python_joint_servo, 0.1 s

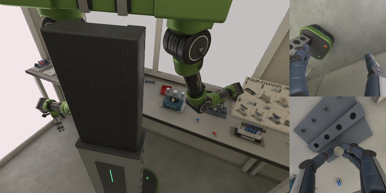R joints 49 22 67 40 -92 87, 476 -562 891, 0 0 -100, -71 -71 0, 16, tips 0 -16 145, 12 17 146, -12 16 146. L joints 80 -1 77 33 -66 122, 195 548 764, -4 -24 -97, 87 47 -15, 126, tips 0 75 145, 12 -74 147, -12 -74 147. Torso joints 744. Base. Camera -453 -177 1663, 77 13 -63, 19 -98 4
right.servo_j([0.848, 0.392, 1.175, 0.696, -1.605, 1.517])
right.gripper.move(0.016)
right.move_thumb(0.000, -0.016, 0.145)
right.move_index(0.012, 0.017, 0.146)
right.move_middle(-0.012, 0.016, 0.146)
left.servo_j([1.397, -0.019, 1.347, 0.580, -1.153, 2.134])
left.gripper.move(0.126)
left.move_thumb(0.000, 0.075, 0.145)
left.move_index(0.012, -0.074, 0.147)
left.move_middle(-0.012, -0.074, 0.147)
torso.move(0.744)
base.move(0.000, 0.000, 0.000)

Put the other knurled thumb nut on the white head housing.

right.servo_j([0.838, 0.346, 1.382, 0.711, -1.709, 1.583])
right.gripper.move(0.001)
right.move_thumb(0.000, -0.006, 0.141)
right.move_index(0.012, 0.008, 0.143)
right.move_middle(-0.012, 0.006, 0.143)
left.servo_j([1.397, -0.019, 1.346, 0.580, -1.153, 2.134])
